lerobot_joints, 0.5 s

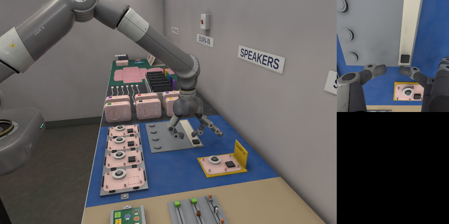R joints -28 49 -29 87 13 58 -22, 677 90 846, 2 -1 -100, 100 -7 2, 30, tips 0 -28 158, 30 123 159, 0 25 160, -30 125 157. Torso joints 731. Base. Camera 419 -644 1307, 22 89 -41, 97 -25 -2
{"j1.pos": -28.4, "j2.pos": 49.2, "j3.pos": -29.3, "j4.pos": 87.4, "j5.pos": 12.8, "j6.pos": 58.2, "j7.pos": -21.9, "grip.pos": 19, "thumb_x.pos": 0.0, "thumb_y.pos": -27.9, "thumb_z.pos": 158.0, "index_x.pos": 30.3, "index_y.pos": 122.7, "index_z.pos": 158.8, "middle_x.pos": 0.0, "middle_y.pos": 24.9, "middle_z.pos": 159.6, "ring_x.pos": -30.3, "ring_y.pos": 124.6, "ring_z.pos": 157.0, "t1.pos": 731.2, "forward.pos": 0.0, "left.pos": 0.0, "turn_left.pos": 0.0}

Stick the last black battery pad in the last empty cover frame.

{"j1.pos": -26.4, "j2.pos": 54.1, "j3.pos": -28.4, "j4.pos": 78.9, "j5.pos": 12.5, "j6.pos": 60.5, "j7.pos": -21.1, "grip.pos": 19, "thumb_x.pos": 0.0, "thumb_y.pos": -28.6, "thumb_z.pos": 157.2, "index_x.pos": 30.3, "index_y.pos": 125.5, "index_z.pos": 156.1, "middle_x.pos": 0.0, "middle_y.pos": 25.2, "middle_z.pos": 159.7, "ring_x.pos": -30.3, "ring_y.pos": 124.8, "ring_z.pos": 157.5, "t1.pos": 731.2, "forward.pos": 0.0, "left.pos": 0.0, "turn_left.pos": 0.0}
